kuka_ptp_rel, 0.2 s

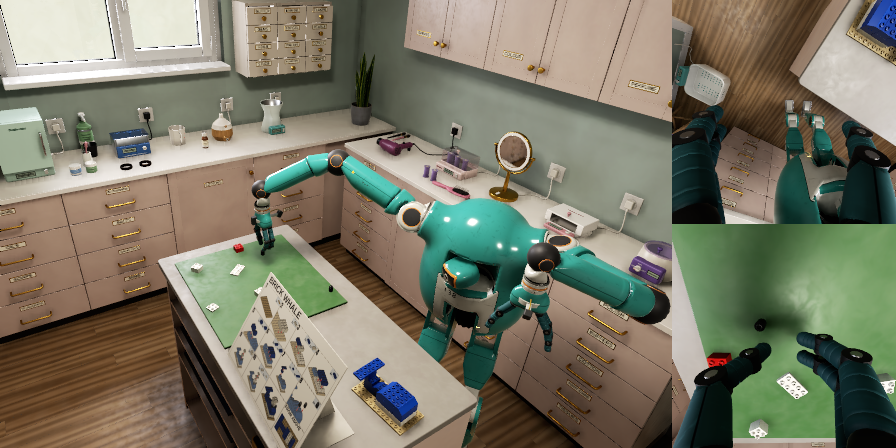R joints 40 120 -86 66 147 -62 -122, 165 -776 83, 0 1 -100, 43 90 1, 28, tips 0 -23 146, 12 22 147, -12 22 147. L joints 98 66 -50 111 -71 110 -18, 399 183 266, 0 -1 -100, 0 -100 1, 126, tips 0 75 145, 12 -74 147, -12 -74 147. Torso joints 468. Base. Camera 1460 160 1105, -78 -38 -50, -46 89 5

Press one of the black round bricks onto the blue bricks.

R: PTP_REL {A1 -0.27, A2 -2.83, A3 -4.24, A4 -6.75, A5 4.91, A6 -1.37, A7 -6.04}
R: GRIP(28.1)
